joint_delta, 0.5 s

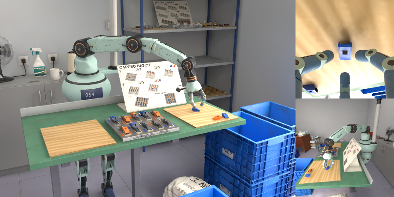R joints -42 74 36 -1 54 -83, 540 520 46, 13 17 -98, -58 81 6, 41, tips 0 -29 146, 25 14 146, -25 14 146. Torso joints 311. Base. Camera 1967 -436 603, -87 39 -29, 41 91 -1

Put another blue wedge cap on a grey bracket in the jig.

R501522484500494499499t500500500i499500500m500500500
